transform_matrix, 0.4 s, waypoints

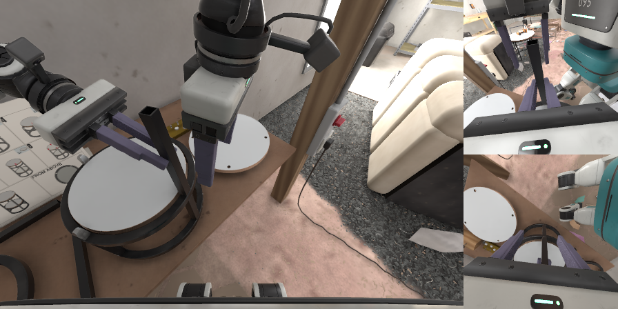R 346 27 920, 5 14 -99, -95 30 -1, 90. L 351 123 913, -26 -84 -48, -95 30 0, 19. Base. Head 0 50. Camera 146 0 1161, 64 0 -76, 0 -100 0
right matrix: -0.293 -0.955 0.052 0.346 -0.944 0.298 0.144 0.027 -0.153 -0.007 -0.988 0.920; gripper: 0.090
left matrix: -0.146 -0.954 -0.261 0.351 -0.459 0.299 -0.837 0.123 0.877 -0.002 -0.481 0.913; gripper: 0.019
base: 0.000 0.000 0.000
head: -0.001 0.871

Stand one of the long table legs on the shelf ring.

right matrix: -0.293 -0.955 0.051 0.347 -0.944 0.298 0.144 0.027 -0.153 -0.006 -0.988 0.920
left matrix: -0.147 -0.954 -0.263 0.350 -0.472 0.301 -0.828 0.121 0.869 0.003 -0.494 0.888; gripper: 0.000
head: -0.003 0.871
